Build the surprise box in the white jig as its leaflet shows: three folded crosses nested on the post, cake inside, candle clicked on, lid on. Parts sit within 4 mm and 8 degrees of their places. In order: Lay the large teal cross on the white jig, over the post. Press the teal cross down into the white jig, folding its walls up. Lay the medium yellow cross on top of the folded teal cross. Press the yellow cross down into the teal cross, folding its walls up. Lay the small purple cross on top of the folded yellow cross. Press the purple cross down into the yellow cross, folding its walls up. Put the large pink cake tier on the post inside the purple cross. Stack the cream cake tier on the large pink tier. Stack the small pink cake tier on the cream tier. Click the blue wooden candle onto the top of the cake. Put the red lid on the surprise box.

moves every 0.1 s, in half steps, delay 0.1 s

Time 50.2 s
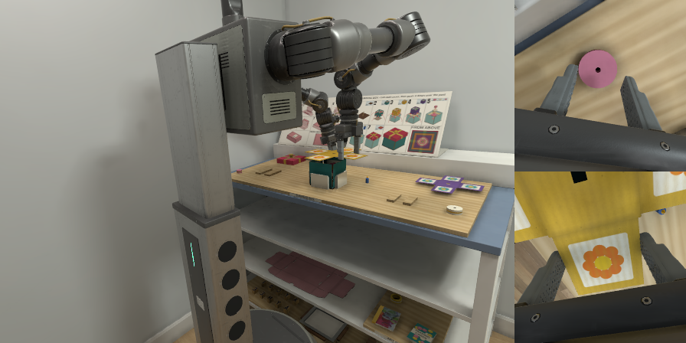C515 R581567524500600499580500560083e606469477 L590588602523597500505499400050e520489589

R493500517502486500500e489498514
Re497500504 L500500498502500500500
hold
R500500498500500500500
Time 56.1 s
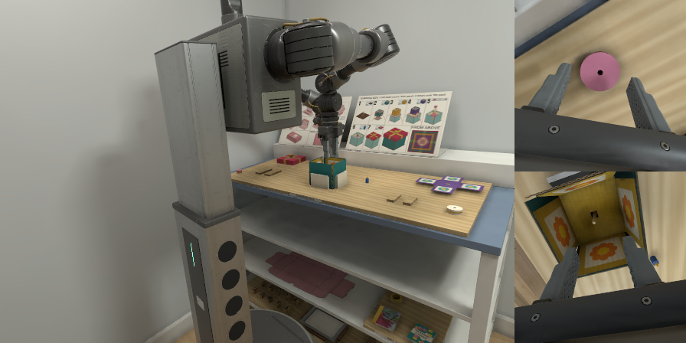C515 R571569539501600501577499564050e596472491 L590588602524597501505500400064e520490589

R623520432504560499500e566512409
R625524432504562499500e560516408
R623528434505562497500e554520409
R625530434505560497500
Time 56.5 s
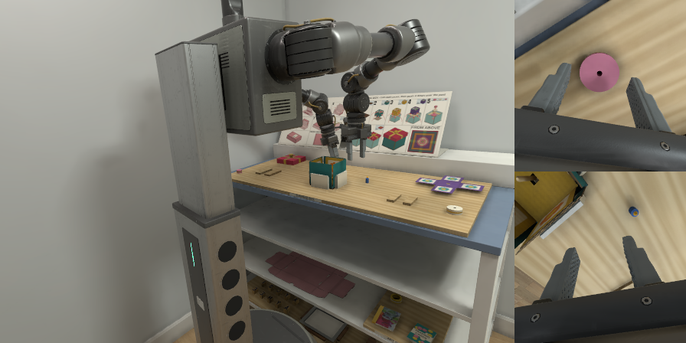C515 R594571527502600503595497530050e609474474 L591588602524597501505500400064e520490589

R625532432506560499500
R625534432506560499500
R623534434506560499500
R622534436506560499500e518528438
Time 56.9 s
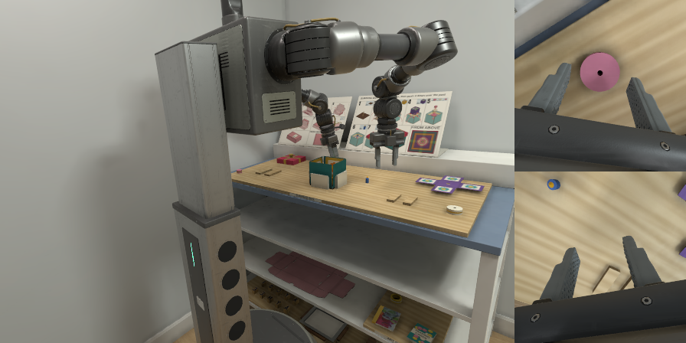C515 R618578514505600505599496488050e617479457 L591588602524597501505500400064e520490589

R622534436508560500500e513526441
R618534437508558500500
R607530441506552499500
R593528449506546499500
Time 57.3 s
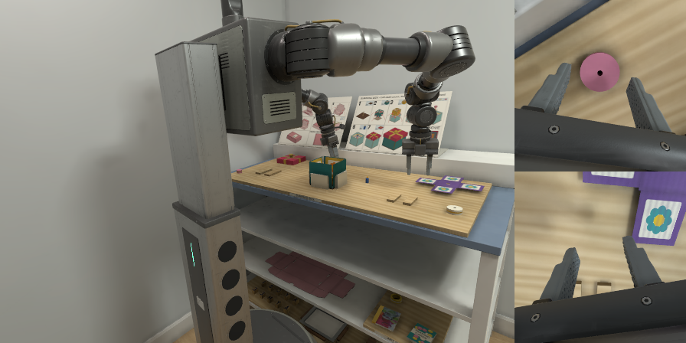C515 R642585501507600507586498450050e620485445 L591588602524597501505500400064e520490589

R566518466504532499500
R541512479502520498500
R520504492502510500500
hold
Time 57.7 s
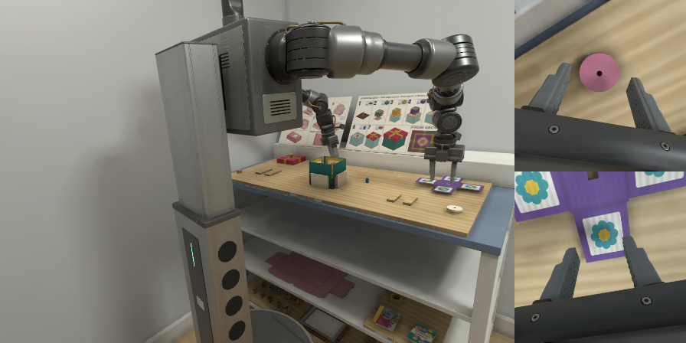C515 R657589493509599508572500430050e620490443 L591588602524597501505500400064e520490589

hold
hold
hold
hold
R498498502
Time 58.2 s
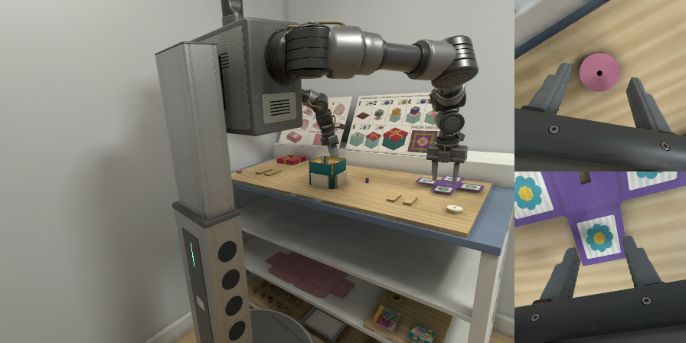C515 R658589492508599509571500429050e620491442 L591588602524597501505500400064e520490589

hold
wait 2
R500500500500500498528
hold
hold
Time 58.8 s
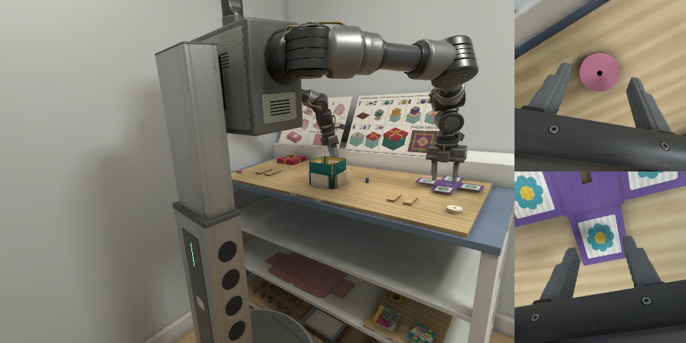C515 R658589493509599509571500429050e620491442 L591588602524597501505500400064e520490589

hold
hold
hold
R500510500
R500530500
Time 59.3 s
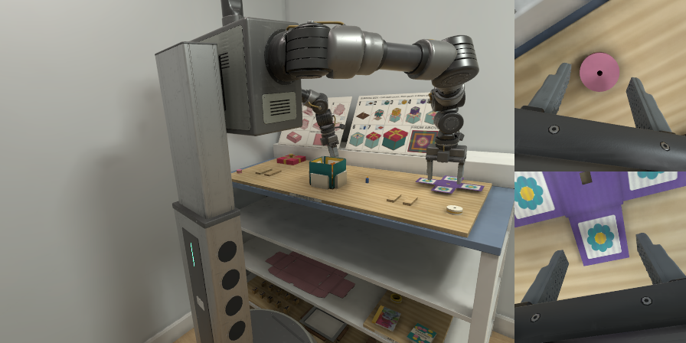C515 R658589493509599509571500429078e620491442 L591588602524597501505500400064e520490589

R500544500
R500544500
R502530500
R500516500500500500500
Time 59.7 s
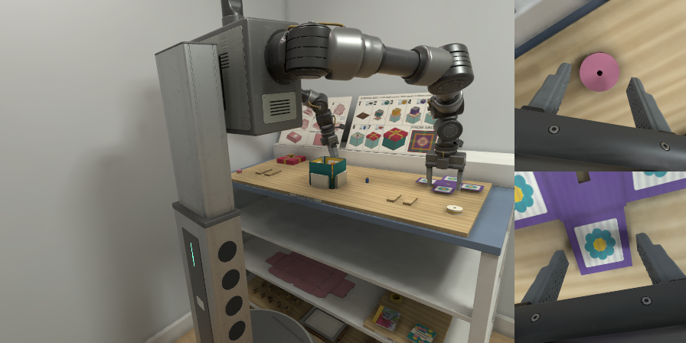C515 R658596493509599509571500429078e619496444 L591588602524597501505500400064e520490589

hold
hold
hold
R500498500500500500478
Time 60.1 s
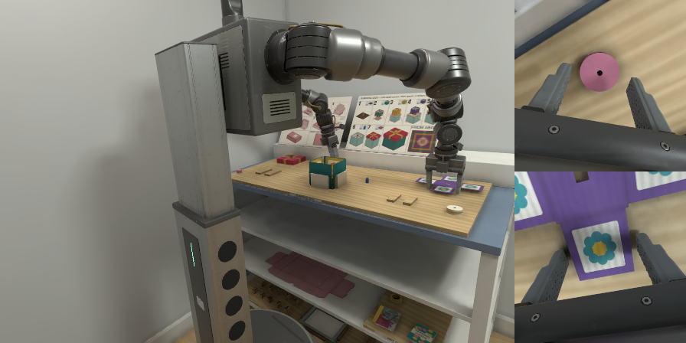C515 R658598493509599509571500429078e618497445 L591588602524597501505500400064e520490589

hold
hold
hold
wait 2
R498490500500498500490
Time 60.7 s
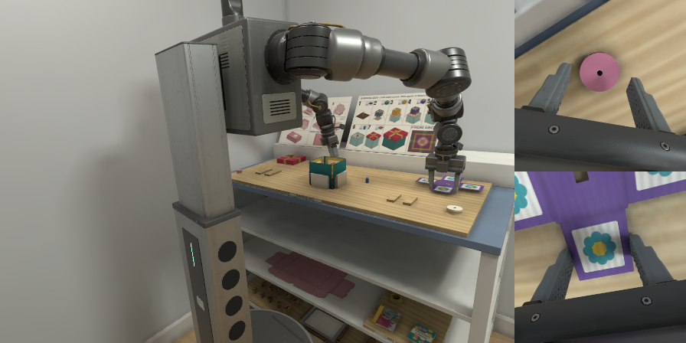C515 R658598493509599509571500429064e618497445 L591588602524597501505500400064e520490589

R493472503e507476495
R475448512498486500500e510452492
R446428524498470502500
R416418537495454503500
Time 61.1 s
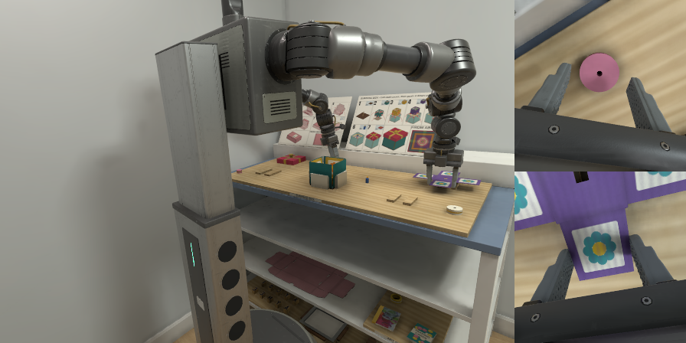C515 R655591494509599509575499434063e619493444 L591588602524597501505500400064e520490589

R396424545495442503500
R384434551495434503500
R380444554497432504500
R377450556497430504500e490456543
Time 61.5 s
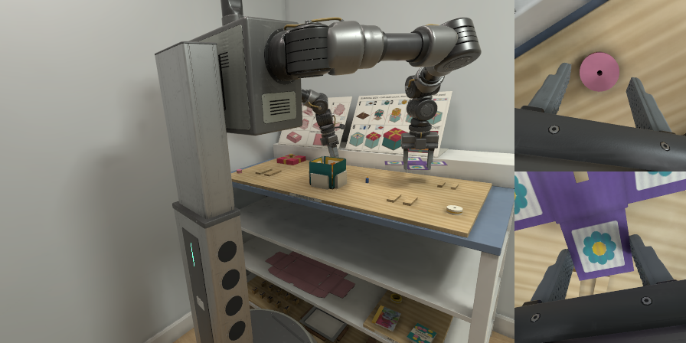C515 R635577503504600509595499467063e620481443 L591588602524597501505500400064e520490589

R375456556497430504500e489458549
R375458556500430502500e483462556
R373462557502428502500e477470565
R373468557502428502500e475474568
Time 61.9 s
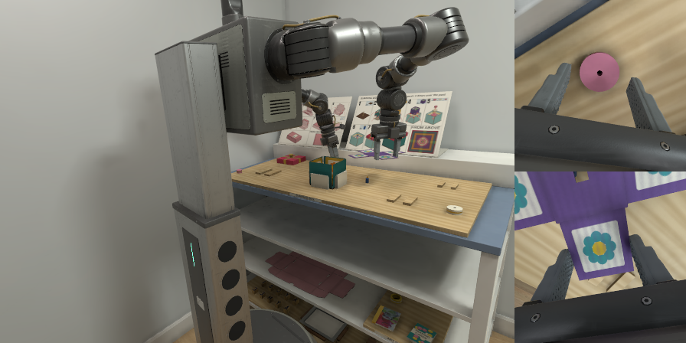C515 R611568514499600509599500515063e618473452 L591589602524597501505500400064e520490589

R375472558502428502500e470476574
R382484555504432503500e468484571
R395498547504442503500e466498569
R422512534504458503500e474508552
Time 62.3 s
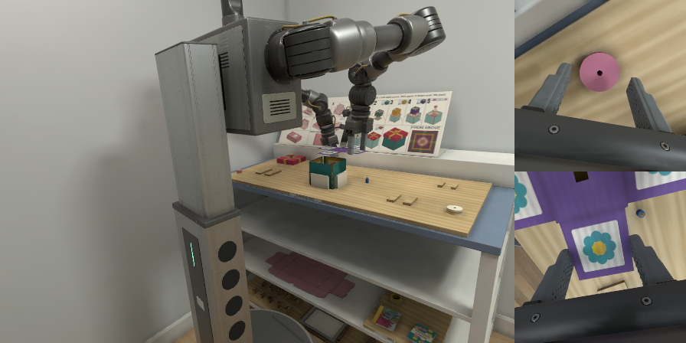C515 R587564525494599509581500558063e612468466 L591588602524597501505500400064e520490589

R455522520502476502500
R482522507502490502500
R496512501
hold
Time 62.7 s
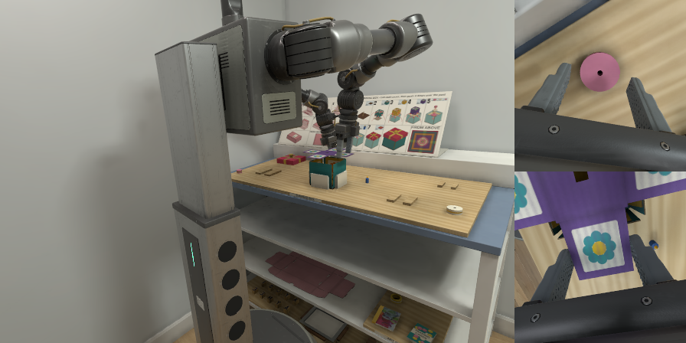C515 R578567529491599508571500570063e609470474 L591588602524597501505500400064e520490589

hold
hold
R500516500500498498500
R500532500
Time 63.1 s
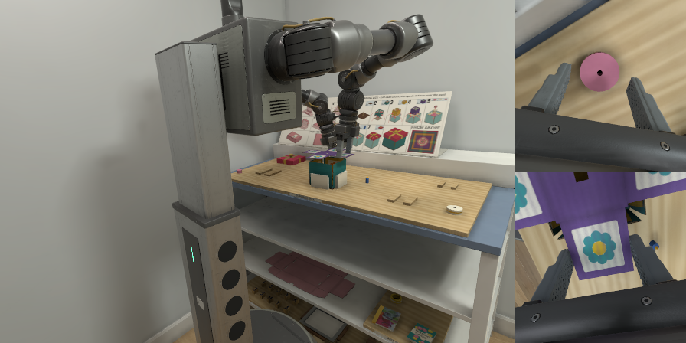C515 R578567529491599509571500570063e609471474 L591588602524597501505500400064e520490589

R500538498
R502530500
R500518498
hold
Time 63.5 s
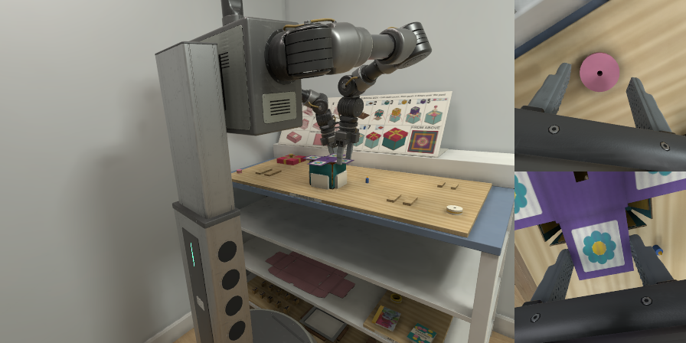C515 R579574529491599509570500571063e609475475 L591589602524597501505500400064e520490589

hold
R500500500
hold
R500500500500500500510
R500500500500500500507
hold
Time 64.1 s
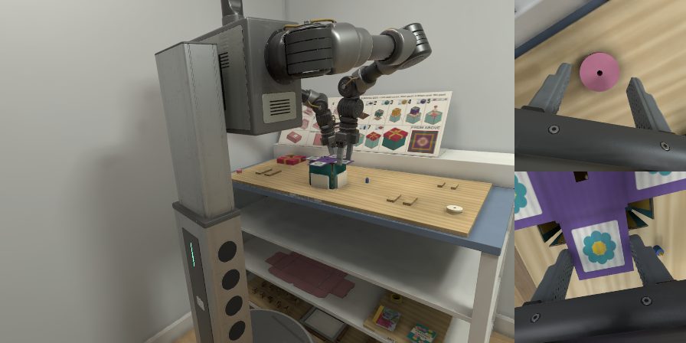C515 R578574529492599509570500571063e609476475 L591588602524597501505500400064e520490589

hold
R500492500
R500478500
R492470509498500500500
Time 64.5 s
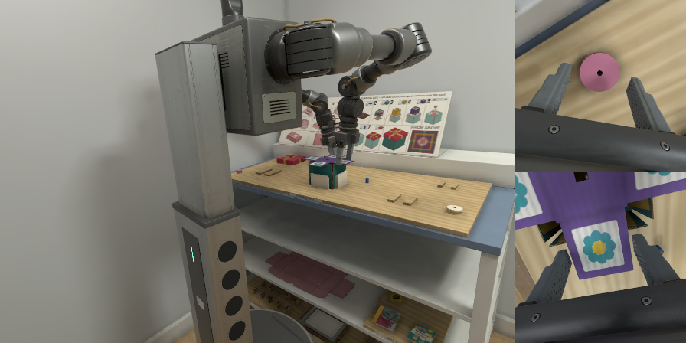C515 R579573529491599509570500571070e609476475 L591588602524597501505500400064e520490589

R478472520496500497500
R470480529495500495500
R472490527495500495500
R480494519497500495500
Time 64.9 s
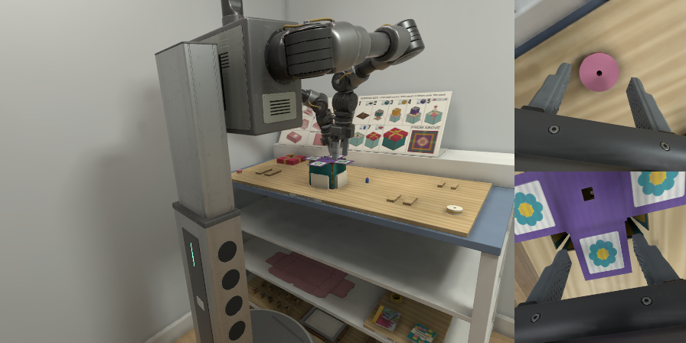C515 R575569533494600506571500571070e606472479 L591588602524597501505500400064e520490589

R491498506498500498500
hold
hold
R500500500
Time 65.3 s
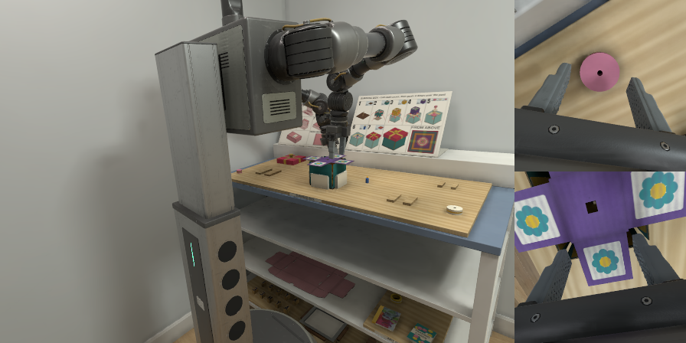C515 R573568534495600505571500571070e603472483 L591588602524597501505500400064e520490589

R497500504500500500460 L500504500
R487500514496500497460 L498518500
R475504526495500495460e463494544 L498534498e502538490
R462510538493500493500 L500540498e503548484
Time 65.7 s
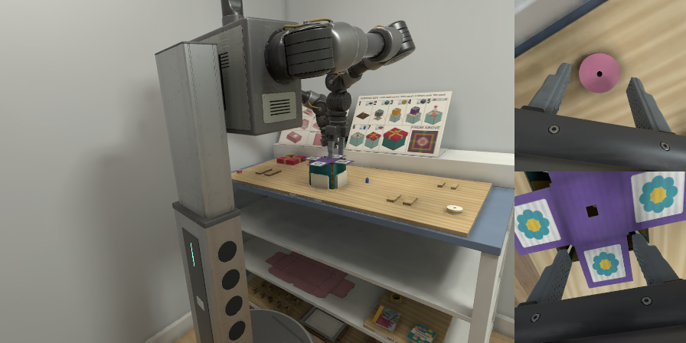C515 R571568536496600504570500571062e602472484 L591591602524597501505500400064e520491589

R462520540493502493470 L498538500
R472532527495500495500 L498522502
R490542510 L500508500
R500548500
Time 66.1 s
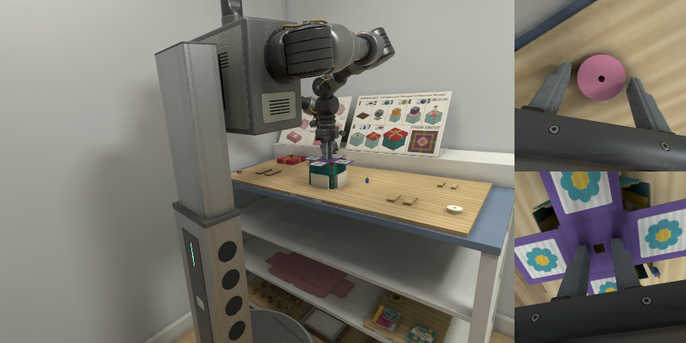C515 R565573542500600500571500571025e592474495 L590597602524597501505500400064e521499586

R503550496
R500556498
R500558500
R498560500
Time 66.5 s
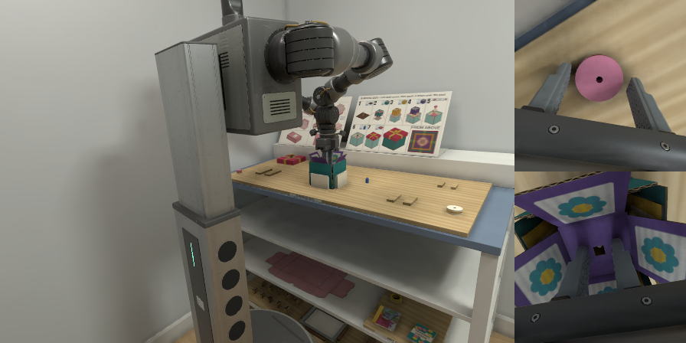C515 R566583542500600500571500571025e591481496 L591597602524597501505500400064e521499586

R500556498
R500544498
R500530498
R500516500
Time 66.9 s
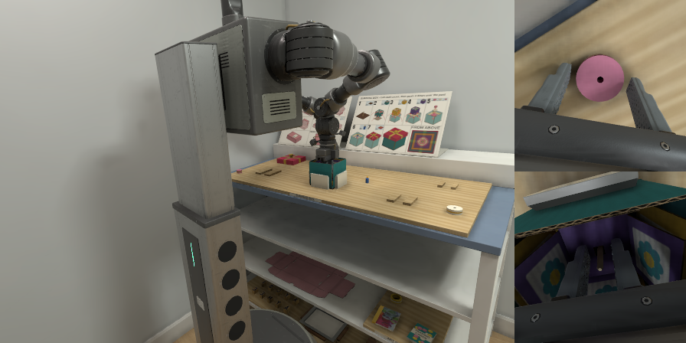C515 R566593542500600500571500571025e590489497 L591597602524597501505500400064e521499586

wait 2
R500500500
hold
R500500500500500500517 L500500500500500500472
hold
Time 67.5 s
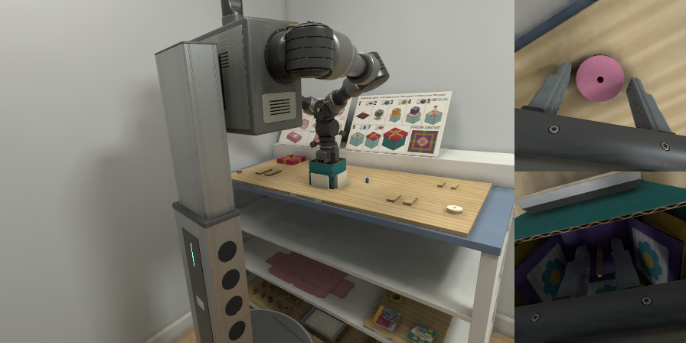C515 R566594542500600500571500571025e589491497 L591597602524597501505500400064e521499586

hold
hold
R500488500 L493500493499500504500
R500468500e504470501 L479502482498500510500
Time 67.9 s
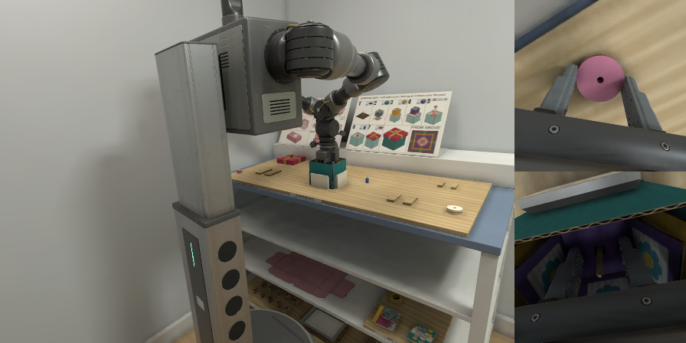C515 R566594542500600500571500571042e589491497 L591597602524597501505500400051e521499586

R500436500 L466502467499500518500
R500402500 L453502456499500524500
R500388500 L446502451499500526500
R500400500 L444502451499500526500
